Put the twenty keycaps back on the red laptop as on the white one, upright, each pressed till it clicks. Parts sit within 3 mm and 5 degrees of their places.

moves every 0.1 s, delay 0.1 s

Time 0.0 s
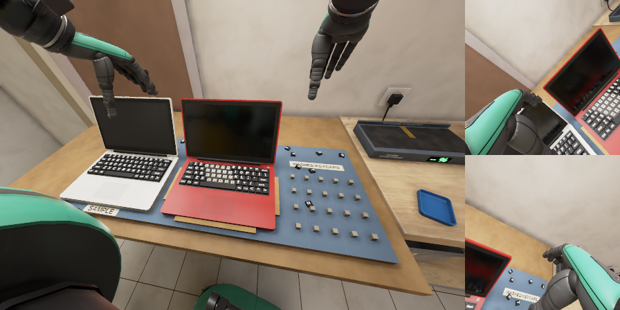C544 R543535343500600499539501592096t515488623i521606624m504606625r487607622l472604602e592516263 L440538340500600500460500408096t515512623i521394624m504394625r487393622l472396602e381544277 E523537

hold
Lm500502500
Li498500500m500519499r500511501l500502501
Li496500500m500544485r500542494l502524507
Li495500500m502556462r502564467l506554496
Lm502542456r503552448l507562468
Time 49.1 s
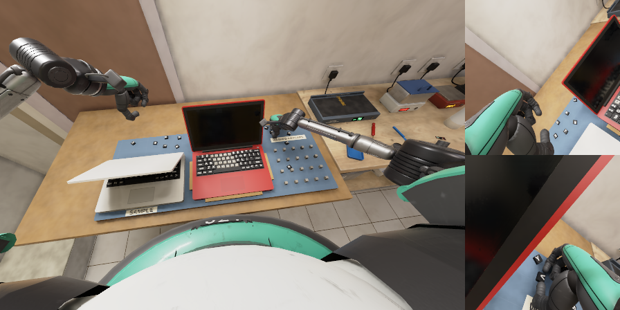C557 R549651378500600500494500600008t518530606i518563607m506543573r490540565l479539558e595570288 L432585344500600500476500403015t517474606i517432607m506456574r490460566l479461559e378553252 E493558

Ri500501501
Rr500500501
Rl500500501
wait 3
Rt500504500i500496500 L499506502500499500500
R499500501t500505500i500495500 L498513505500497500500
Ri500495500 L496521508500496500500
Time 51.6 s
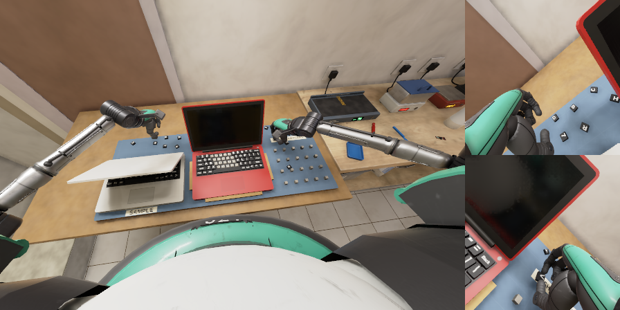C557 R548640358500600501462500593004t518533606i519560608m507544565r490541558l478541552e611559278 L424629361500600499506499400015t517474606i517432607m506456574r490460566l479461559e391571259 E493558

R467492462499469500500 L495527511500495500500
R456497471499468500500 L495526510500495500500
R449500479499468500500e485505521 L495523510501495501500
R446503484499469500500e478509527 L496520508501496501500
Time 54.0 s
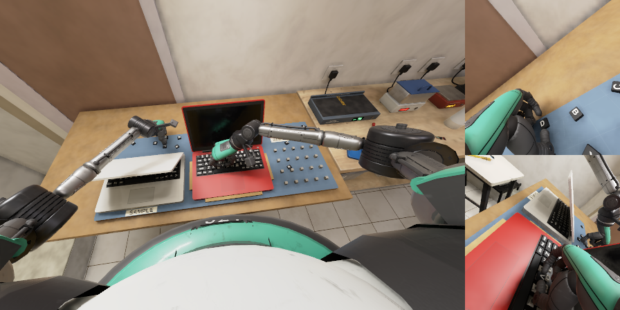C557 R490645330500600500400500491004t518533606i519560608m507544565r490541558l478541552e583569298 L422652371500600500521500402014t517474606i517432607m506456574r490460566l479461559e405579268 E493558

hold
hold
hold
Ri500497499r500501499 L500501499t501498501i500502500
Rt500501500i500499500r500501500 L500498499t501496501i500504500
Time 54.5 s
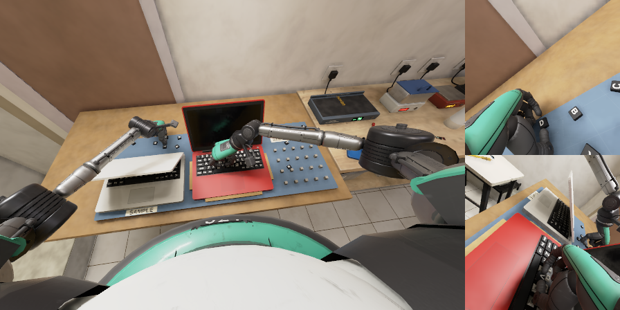C557 R490645330500600500400500491004t518533606i519560608m507544565r490541558l478541552e583569298 L422652371500600500521500402014t516473605i517432607m506456574r490460566l479461559e405579268 E493558

R500499501t500499500i500501500r500499500
Rt500498500r500499500 Lt501497500i501505500
Rt500497500i500502500 Lt500498500i500505500
Rt500495501i499506500m500499503r500500502l500499502 Lt500498500i500502500
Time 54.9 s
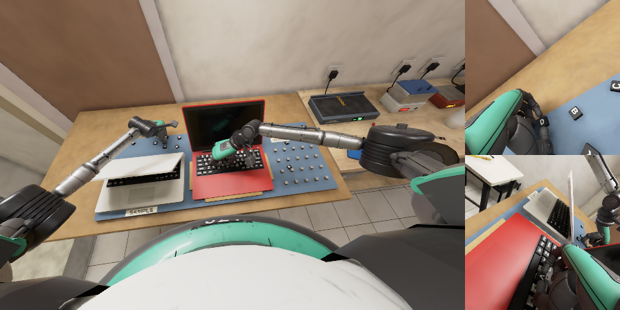C557 R490645330500600500400500491006t518532606i519561608m507544565r490541558l479541552e583568298 L422651370500600500521500402009t517470606i518436608m506456574r490460566l479461559e404579268 E493558

R501498499t499490500i498511500m500499506r500498503l500498503 Lt500498500i500499500
R503497499499500499500t498488500i498514499m500499507r500499506l501498503 Lt500498500
R507495500497500497500t498491500m500500506l501498503 Lt500497500
R510495500495500494500t499495500l501499503
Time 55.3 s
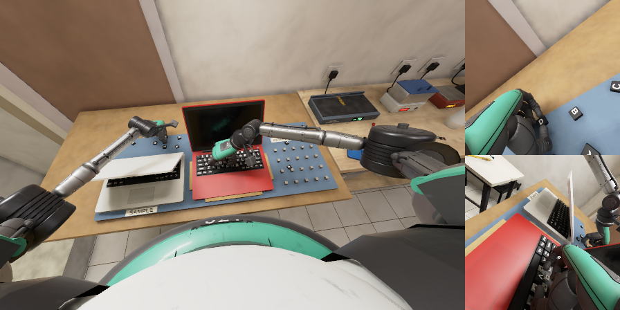C557 R491644330501600499400501491020t517522607i517571608m507543570r490539561l478540555e584568298 L422651371500600500521500402006t517467606i518436608m506456574r490460566l479461559e404579268 E493558

R513496501494501493500m500500502r500500502l500500502e500491506 Lt500497500
R514498500494501493500l500500502
R512500501495501494500r500501502
R509501500496500496500l500500502 L500499500t500503499i500501499
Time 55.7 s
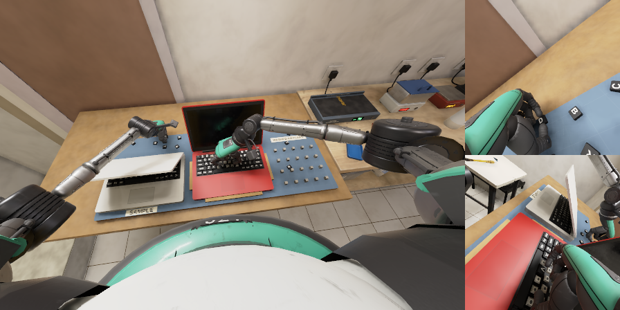C557 R496643330509599492401508492027t516517607i516577607m507543574r490539565l479539558e584565300 L422651371500600500521500402004t517464607i518435608m506456574r490460566l479461559e404579268 E493558

R505502500498500498500 L500495500t500501499i500504499m501500498r500500499l500500499
R502503499 L501490499t500499498i500505498m501500497r500500497l500500497
R500507499 L505486492
R500512499 L511485484t500500501i500501501m500500502r500500501l500500501
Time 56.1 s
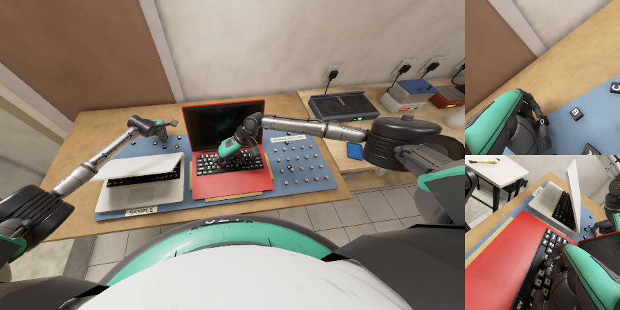C557 R498643329513599489401512492027t516517607i516577607m507543574r490540566l478539560e583565300 L422650371500600500521500402004t517466606i518437607m506456573r490460565l479461559e403578267 E493558

R500515500 L518481476t500499502i500503502
R502518499i499501503 L523477472i500503501
R503517499500500498500i498503505 L527475471500499500500t500498500i500505500
R505513499i498505507 L528476473t500497500i501505500
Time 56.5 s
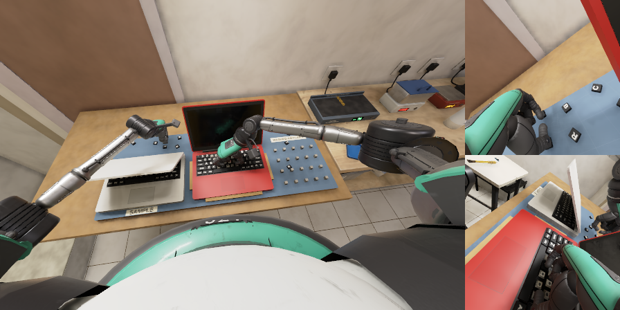C557 R497646330510599489401510492025t516517607i518572603m507543574r490540566l478539560e582567300 L429642362500600500521500402000t517464607i518441608m507456574r490460566l479461559e398578262 E493558

R506511500i497507508 L520484483499499500500i501505500
R506511500i497509509 L509494494t500498500i501505500
Ri497510508 Lt500497500
Ri497510508 Lt500496500
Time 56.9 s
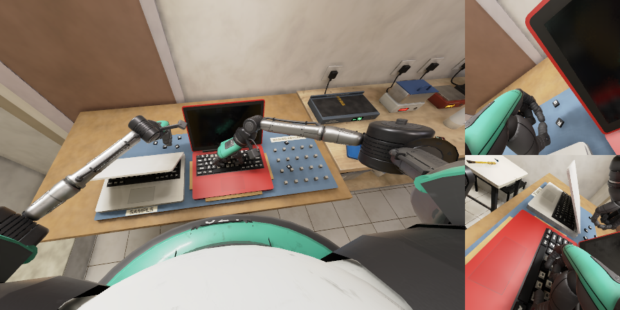C557 R497646330510599489401509492025t516517607i517572604m507543574r490540566l478539560e582567300 L436635354500600501522501403000t517461607i519447608m506456574r490460566l479461559e396579258 E493558

R500501502500500500500i497511508 Lt500498499
Ri497512508 Lt500498498i500504498m500500499r500500499
Ri497512506 Lt501496497i501505497m500500497r500500497l501500497
R499505500 Li501505497
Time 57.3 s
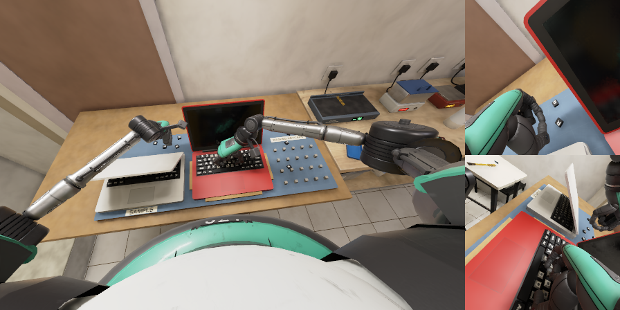C557 R497644330508599489401507492026t516517607i516574609m507543574r490540566l478539560e583567299 L436635354500600500522500403000t517460607i519448609m506456574r490460566l479461559e396579257 E493558

Ri497511504 Lt501496498m500500497r500500497
Rt500501500i498507503 Lm500500497r500500498l500500498
R499502500t501505500i501496501 L499498501t500498498i500502498m500500498
R500496500i501494499 L500493500t500505500i499493499m500500501r500500501l500500501
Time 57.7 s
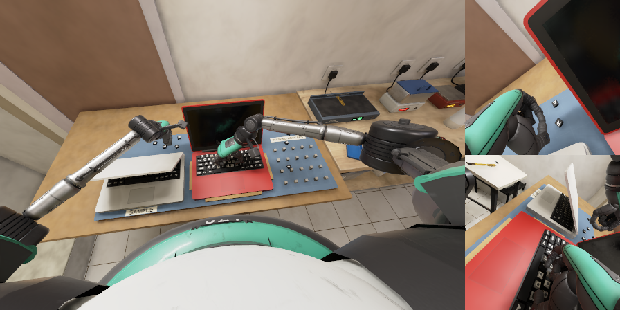C557 R497644330508599489401508492026t516517607i516574609m507543574r490540566l478539560e583567300 L436635354500600500522500403000t518460606i520449608m507456570r490460562l479461556e396579258 E493558

R508490502500503499500t501505500i501494499 L500488499t500512500i498485500r500499503l500500503
R520484506501507500500 L500486496t500514502i498484501m500500502
R536483510502512500500m500500501 L501486493m500500502r500500502
R549484512502517501500t500498500 L502487493t500504500i499496500m500500503r500500502l500500502
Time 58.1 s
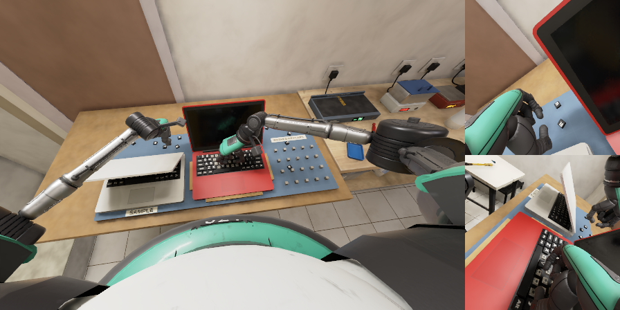C557 R500641331509599489400508496018t517523607i517568608m507543574r490540566l478539560e587565298 L436631353500600500522500403008t517469606i518436608m507456571r490459564l479461558e395577256 E493558

R557487514502519501500t500499499i501497498m500500499r500500499l501500499e545480475 L501491495
R560490515502520501500t500501500i500500499m500501500l501500500e541479474 L500496498
R559493518503520501500t500501500i500499500
R558496520503521501500t500503499i500498499m500500498r500500498l500501498
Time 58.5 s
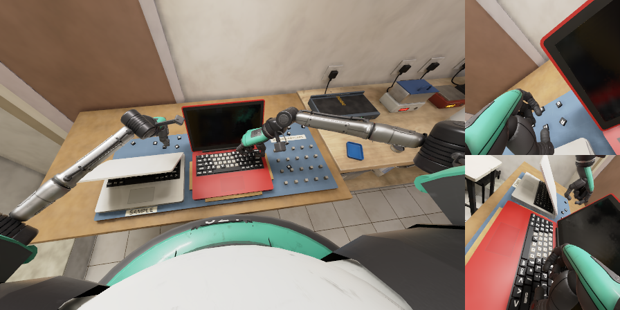C557 R521635336505599490402507521017t517523606i518566607m507543574r490540566l479539559e604557289 L436627352500600500522500403014t517473607i517432608m507456574r490459566l479461560e393576256 E493558

R556499525503521500500t500502500i499501501m499500500r500500501l500501500
R553502530503521500500t500502500i500499500r500500501
R548505537503520500500i499502501m500500502l500500501
R543508543503520500500t500501500i500501500
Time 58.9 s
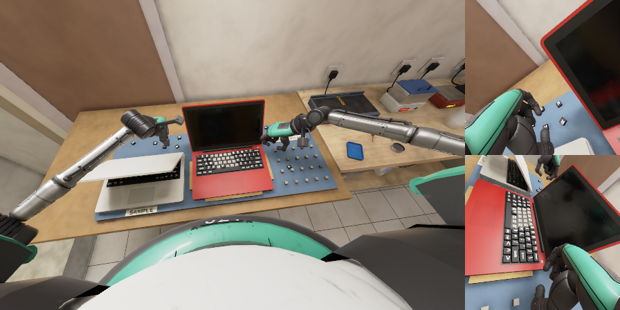C557 R544635346502600494413505549015t517525606i517567608m506544573r490540566l479540559e613552280 L436627352500600500522500403014t517473606i517432608m507456574r490459566l479461560e394577256 E493558

R537510548503520500500
R534512550503521499500e487507515
R531514549503520499500e483509518
R529515547503518499500e479511520
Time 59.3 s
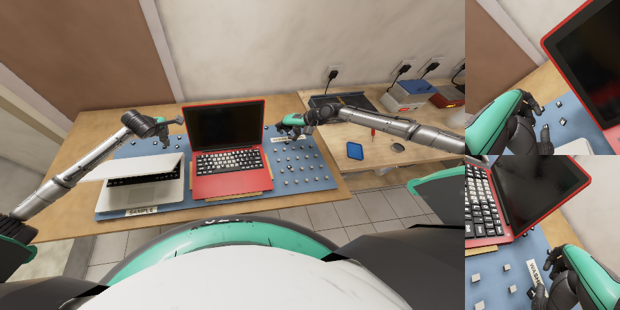C557 R560639365500600497430503572014t517526606i517568608m506543575r490540566l479540559e611554282 L436627352500600500522500403014t517473606i517432608m507456574r490459566l479461560e394577256 E493558

R524517539502515499500
R518516532502512498500
R510512520502508499500
R504505509
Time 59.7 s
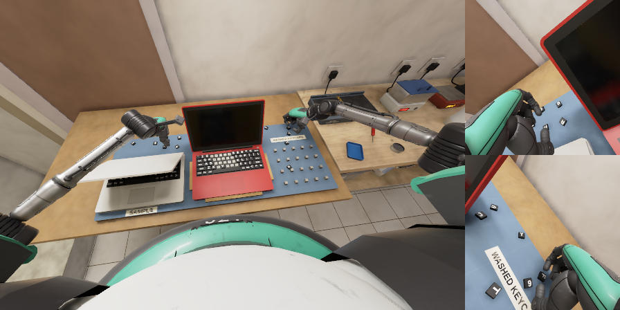C557 R570645381501600499448501585014t517526606i517568608m506544575r490540566l479540559e602559289 L436628352500600500522500403014t517473606i517432608m507456574r490459566l479461560e394577256 E493558

R500501502
hold
R499500500500500499500
hold
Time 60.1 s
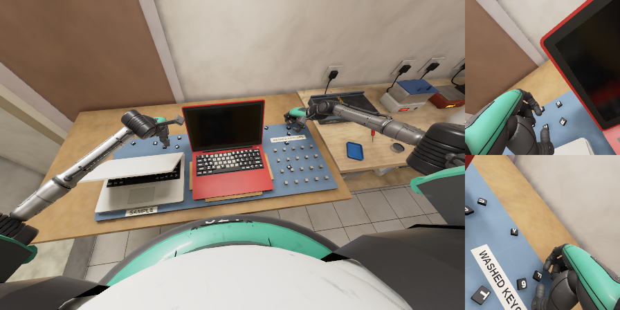C557 R571647383501600500450500587014t517526606i517568608m506544575r490540566l479540559e600560291 L436628352500600500522500403014t517473606i517432608m507456574r490459566l479461560e394577256 E493558

hold
R497505503500499500500t500503500i500497500
R495510505500498501500t500502500i500498500m500500499r500500499
R495514504t501504499i501496499m500500497r500500497l500500498
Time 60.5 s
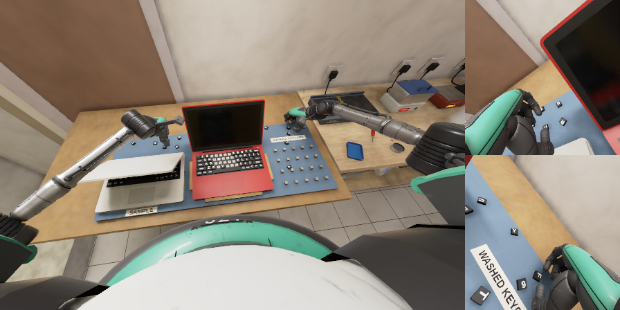C557 R571647384502600500450501587013t517527606i517567608m506544575r490540566l479540559e600561291 L436628352500600500522500403014t517473606i517432608m507456574r490459566l479461560e394577256 E493558

R498513502500499500500t500501500i500499500m499500500r500499500l500499500
R500507501i500498499m499500500r499500500
Rt500502500i500497500m500500497r500501498l501500498
Rt500502499r500500497
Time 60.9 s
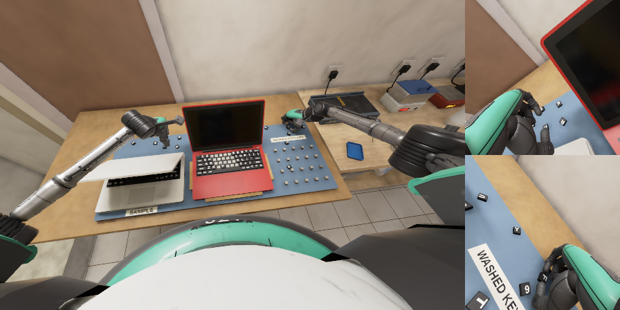C557 R570651385501600500449500586009t517529606i518563606m506543573r490540565l478539559e595564293 L436628352500600500522500403014t517473606i517432608m507456574r490459566l479461560e394577256 E493558

Rt500502499r500500497
R501503499t500502500i500497500m500500497r500500497l500500498
R502501499m500500497r500500497l500500498 L498499500500502500500
R502499499t500502500i500497500m500500497l500501498 L493498499500505500500
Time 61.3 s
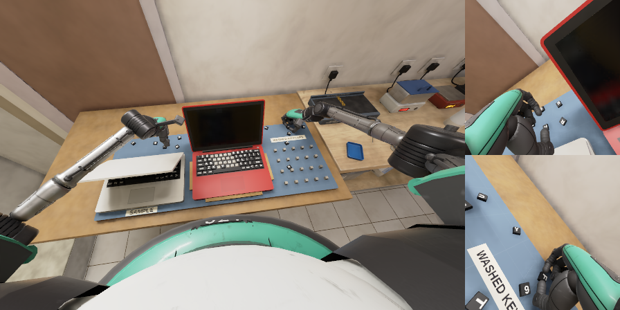C557 R570651385501600500449500586005t517532605i518561606m506543569r490540562l479539556e595564293 L436628352500600500522500403014t517473606i517432608m507456574r490459566l479461560e394577256 E493558

R503498500m500500497r500501497l501501498 L486496498500508500500
Rt501503499m500501498l500501498 L482494497500511500500
Ri501497499m500501498 L479493496500513500500
Rt501504499r500501499l500501499 L478494496500513500500
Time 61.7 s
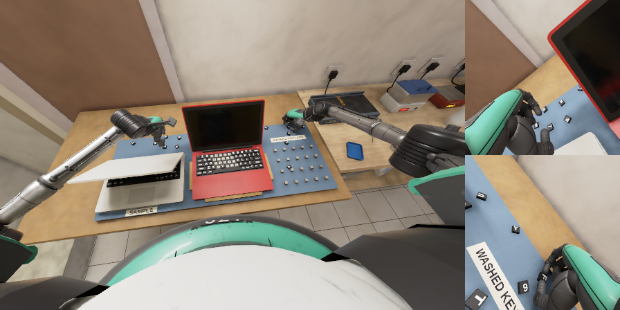C557 R570651385501600500449501586004t517532606i518561607m506544565r490541559l479540553e595564293 L431626351500600500512500401014t517473606i517432608m507456574r490459566l479461560e389573253 E493558

L477494497500513500500
Ri500496499 L478494497500513500500
L479493497500513499500
R500500500 L480494497499512499500
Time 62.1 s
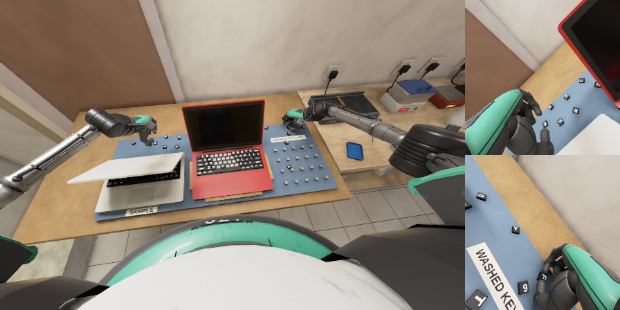C557 R570651385501600500449501586004t518533606i519560607m506545564r490542558l479541552e595564293 L423624350499600500494500400014t517473606i517432608m507456574r490459566l479461560e383566249 E493558

R500498500 L482494497499511500500
R500494500 L486495497500509500500
R497488494500498500500 L490497498500506500500
R491484483500494500500
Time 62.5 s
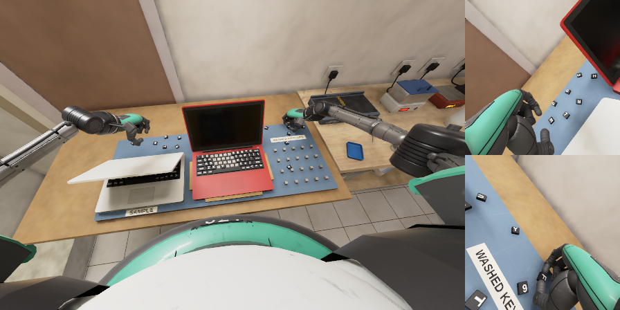C557 R570650385501600500449501586005t518533607i518560608m506545564r490542558l479541552e596563293 L416622349500600500478500402014t517473606i517432608m507456574r490459566l479461560e380560247 E493558

R484481470500490500500
R478480460500486500500
R474480453499483500500
R471482450499481500500e523483481
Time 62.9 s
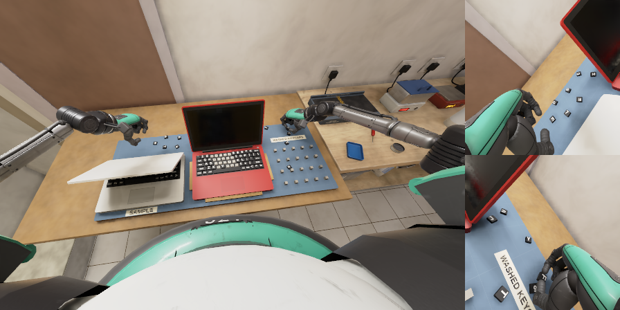C557 R565643375502600501438500579005t518533607i518560608m506545564r490542558l479541552e606558286 L414622349500600500476500403014t517473606i517432608m507456574r490459566l479461560e379560246 E493558

R468485450499481501500
R465487452499481501500
R461490456499481501500
R456493461499481500500
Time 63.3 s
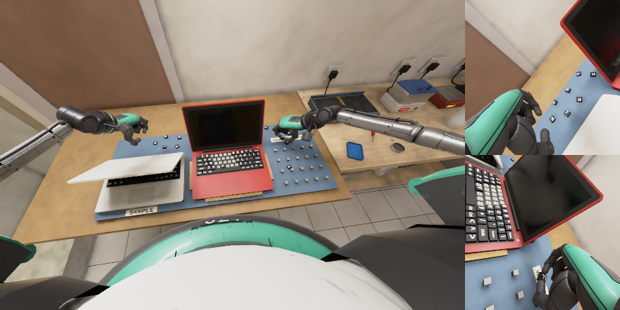C557 R552636356501600501420501560004t518533607i518560608m506545564r490542558l479541552e614552279 L414621349500600500476500403014t517473606i517432608m507456574r490459566l479461560e379560246 E493558

R451496467499481500500
R446498475499481500500
R443501481499481500500e478513523
R441504486499481500500e472514527
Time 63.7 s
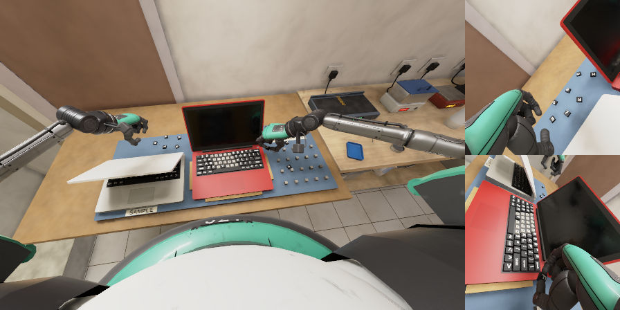C557 R533634342501600501407501538004t518533607i518560608m506545564r490542558l479541552e611554281 L414621349500600500476500403014t517473606i517432608m507456574r490459566l479461560e379560247 E493558

R441505489499482500500
R442506490500482500500
R444509490500483500500
R448512491500484501500
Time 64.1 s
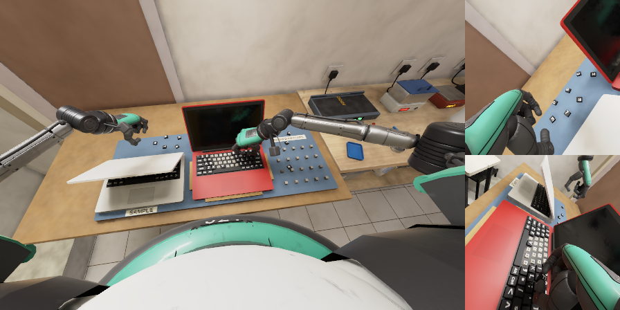C557 R510636337502600500401502512004t518533607i518560608m506545564r490542558l479541552e598561292 L414621348500600500476500403014t517473606i517432608m507456574r490459566l479461560e379560246 E493558

R455513493500486501500
R464512494500489500500
R477509496500493500500
R490504498
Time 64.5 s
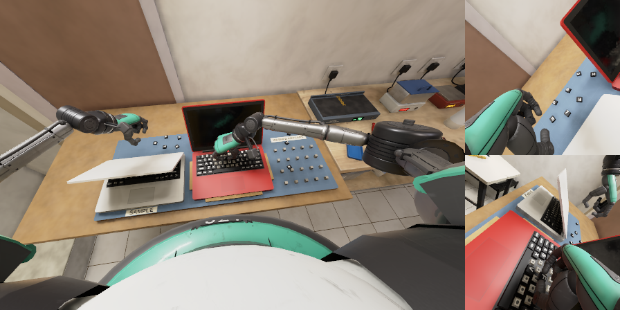C557 R491641334501600500400501492004t518533607i518560608m506545564r490542558l479541552e583567299 L414621349500600500476500403014t517473606i517432608m507456574r490459566l479461560e379560246 E493558

hold
hold
Rt499504498i501496498
R500500500
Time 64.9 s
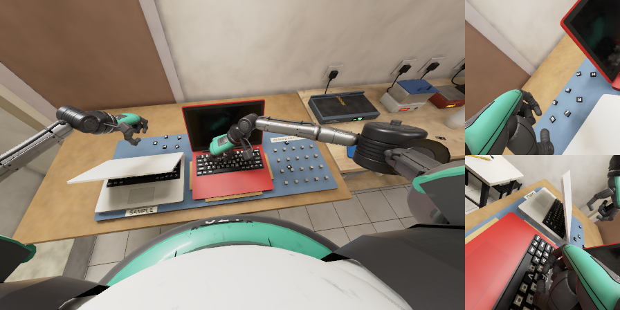C557 R488642334501600500401501490004t518533607i518560608m506545564r490542558l479541552e580568300 L414621349500600500476500403014t517473606i517432608m507456574r490459566l479461560e379560246 E493558

hold
R498501500500497500500
R496503499500491500500
R496505498500490500500e490500504
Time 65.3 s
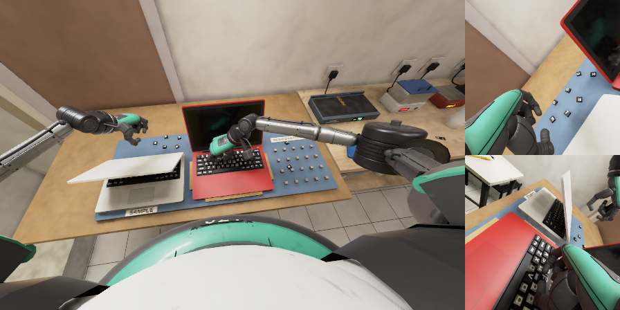C557 R488643334501600500401501488004t517533606i518560608m506545564r490542558l479541552e580568300 L414621349500600500476500403014t517473606i517432608m507456574r490459566l479461560e379560246 E493558

R497506499
R500504500
hold
hold
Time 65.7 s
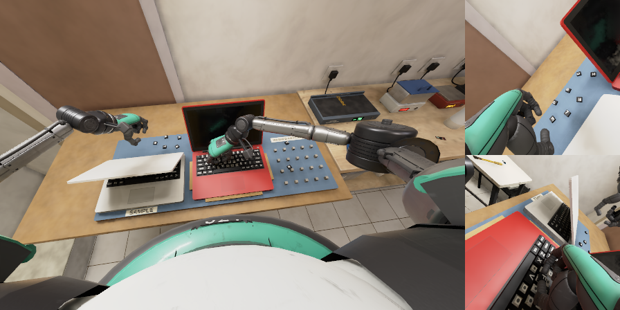C557 R487645333501600500402501480004t517533606i518560608m506545564r490542558l479541552e577568301 L414621348500600500476500403014t517473606i517432608m507456574r490459566l479461560e379560246 E493558

R500500500
hold
Rt500503499i500497499 L500500501
Rt500501500i500499500 L501504504500497500500
R500499500t500499500i500501500 L503508508500495500500
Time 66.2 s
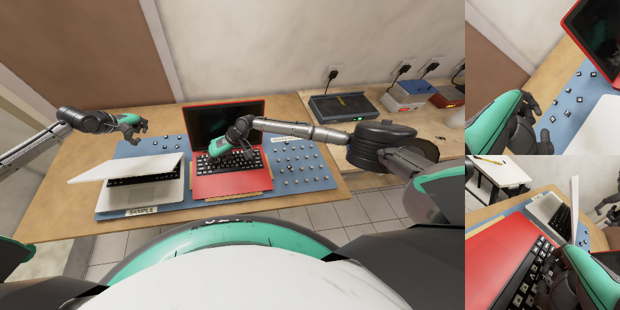C557 R487645333501600500402501480004t516533607i518560608m506545564r490542558l479541552e577569301 L414621349500600500476500403014t517473606i517432608m507456574r490459566l479461560e379560247 E493558

Rt500498500 L505513511500492500500
Rt500497500i500503500 L505516514501491500500
Rt500497500i500503500 L505518516501490500500
R500499500t500493501i499508500m500499504r500500502l500498502 L505517516501489500500
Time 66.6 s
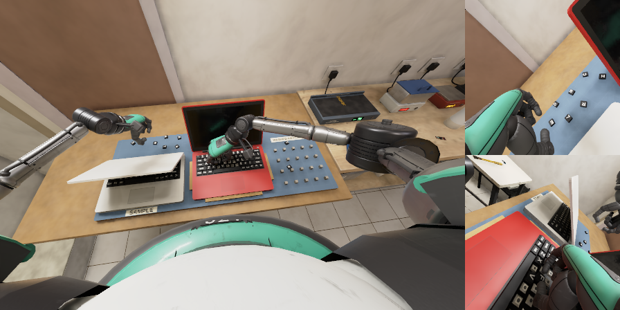C557 R487645333501600500402501480008t516530607i518562608m506545564r490542558l479541552e577569301 L416627354500600500487500401014t517473606i517432608m507456574r490459566l479461560e383565250 E493558

R501498500500500499500t499488501i498512499m500499507l500498503 L505517516500489500500
R503496500499500498500t499489500i498512499m500499507r500499506l500499503 L505517515500489501500
R507496501497500497500i499507500m500500505l500500502 L505517516500489501500
R511495503496500495500t500498499m500500503r500499505l500500502 L505517516501490500500
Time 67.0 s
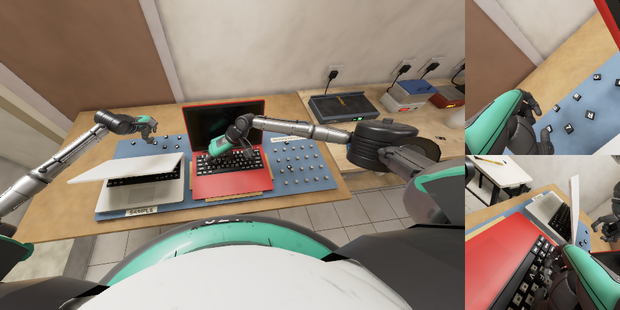C557 R488644333503600499402503480025t516519607i516575607m506543571r490541562l478540555e577568301 L418634360500600500503500400014t517473606i517432608m507456574r490459566l479461560e389571255 E493558

R513497504496500493500m500500502 L505518516501490500500
R513498503495501493500l500500502 L505518515501490500500
R511500502496501494500r500500501 L505517514500490500500
R509500502497501496500l500500502 L505515513500491501500
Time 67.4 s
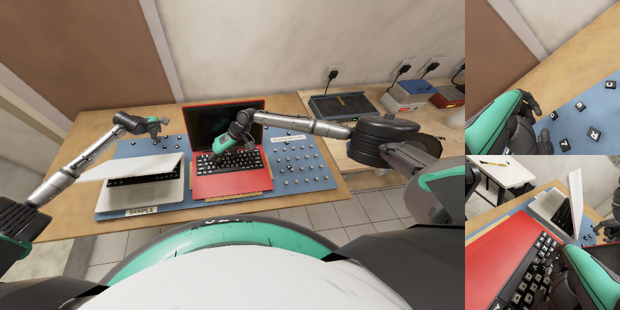C557 R493643334511599493402510480026t516518606i516576608m506543574r490540565l478540557e577566302 L420642366501600500517500401014t517473606i517432608m507456574r490459566l479461560e397577261 E493558

R505501501498500497500 L504513511500493501500
R502503500l501499502 L503511508501495500500
R500507500 L501506504501497500500
R500512499
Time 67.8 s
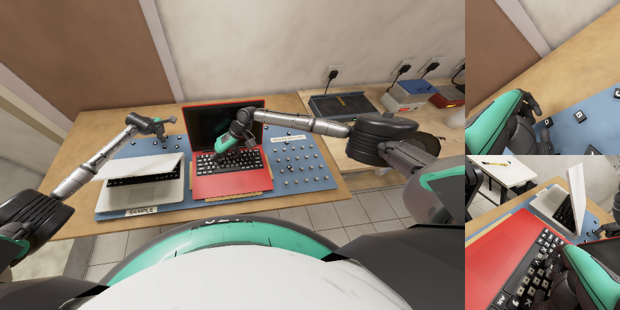C557 R495644335515598490403512480026t516518606i516576608m506543574r490540566l479539559e576566303 L422647370500600500526500403014t517473606i517432608m507456574r490459566l479461560e404580266 E493558

R500515499
R502519499i499503502
R504518500i498505504
R505513500i498507506
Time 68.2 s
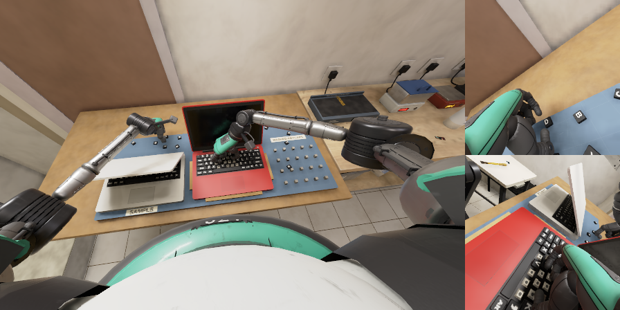C557 R494646336512599491403510480024t516518606i518571602m506543574r490540566l479539560e574567303 L422647371500600501526501403014t517473606i517432608m507456574r490459566l479461560e404580267 E493558

R505500500i497509508
R507486499i497510509
R514480499501500498500i497510507e519486501
R524479498502500500500i499504502e528485497
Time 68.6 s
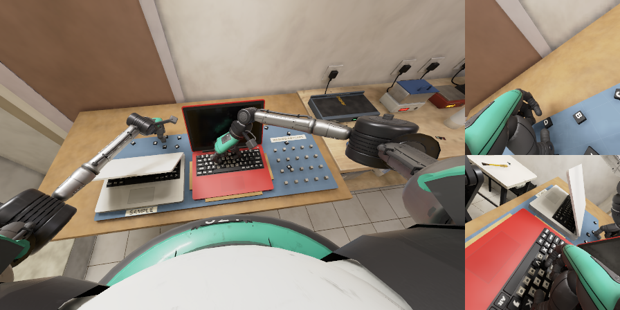C557 R495644335513599490403511480027t516518606i516577609m506543574r490540566l479539560e576566302 L422647370500600500526500403014t517473606i517432608m507456574r490459566l479461560e404580266 E493558

R539483496502500502500i500497498e539487488
R550487495502500503500i501495497e545488481
R557493496502501503500 Le498497502
R558498496502501504500i500498498
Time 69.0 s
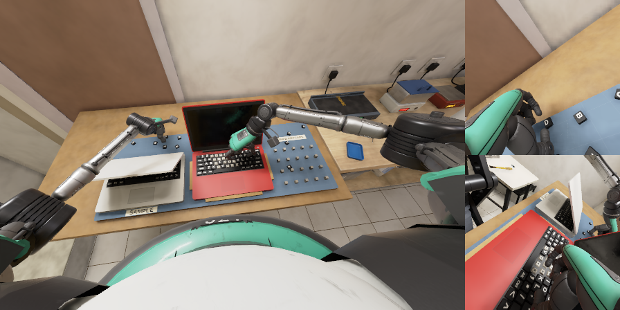C557 R512636333511599494402509480027t516518606i516578609m506543574r490540566l479539560e591561298 L422647370500600500526500403014t517473606i517432608m507456574r490459566l479461560e404580266 E493558

R558501496501501504500i500499499
R557503496502501503500
R557506496502501503500
R556509495502500503500
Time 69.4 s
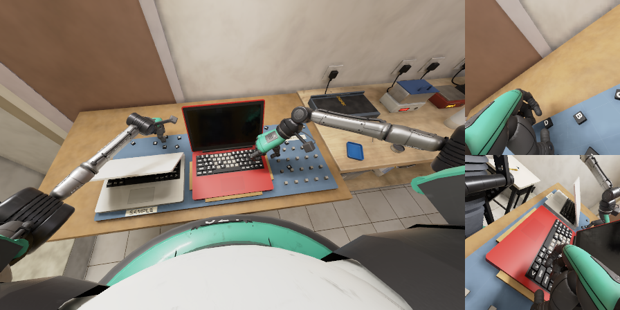C557 R532637332506600496402505482027t516518606i516576608m506543574r490540566l479539560e606557286 L422647370500600500526500403014t517473606i517432608m507456574r490459566l479461560e404579266 E493558

R553514496502501503500
R547518497502501503500
R538519498
R528516499
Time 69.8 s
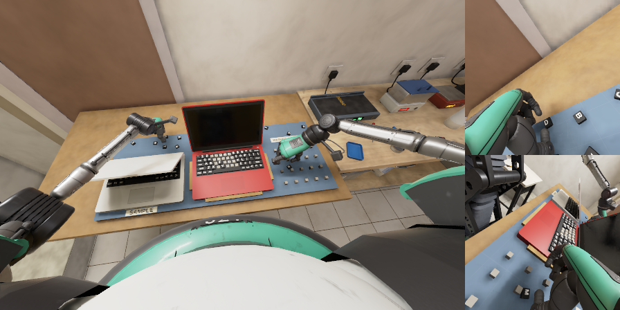C557 R553642330501600500401501483027t516518606i516576608m506543574r490540566l479539560e614554276 L422647370500600500526500403014t517473606i517432608m507456574r490459566l479461560e404579267 E493558

R514510499500500500500
R505504499
hold
hold
hold
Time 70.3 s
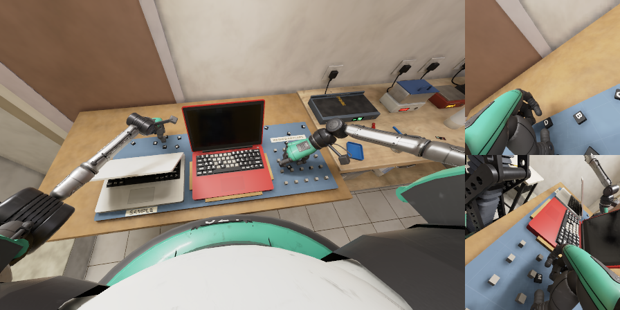C557 R561646330500600500401500484027t516518606i516576608m506543574r490540566l479539560e615554275 L422647370500600500526500403014t517473606i517432608m507456574r490459566l479461560e404579266 E493558

R497504500500499500500t501505500i501494500e498500504 L500505502500498500500t500499500i500501500
R495509500500498500500t501510500i501489500 L499510504500497500500t500497499i501503499m500500499r500500499l500500499
R496511501500498500500t500502500i500498500l500500499 L499511503t500498500i500502500m499500500r500501500l501500500
R498509501t500498500i500499500 L500508502500499500500
